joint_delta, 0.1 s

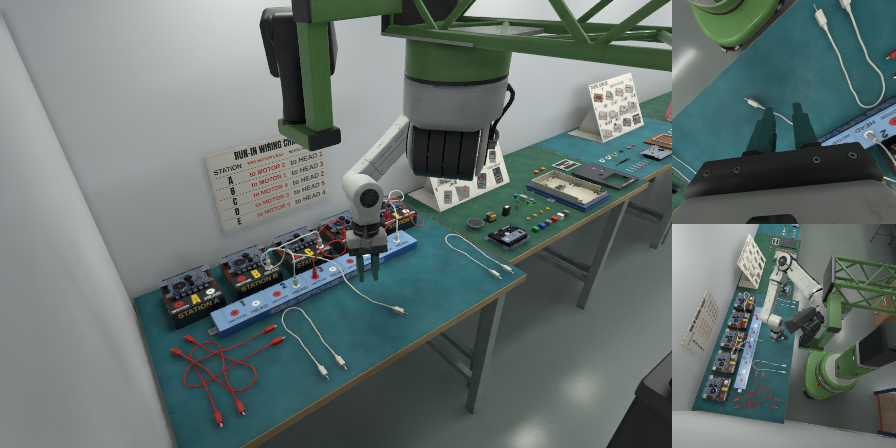R joints 53 95 -136 125 -106 49 -80, 565 -15 157, -12 5 -99, 44 90 0, 26. Torso joints 537. Base. Camera -74 448 812, 73 -43 -53, -54 -84 -5

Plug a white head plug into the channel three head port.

R506457516459548569234500 T497 B500500500
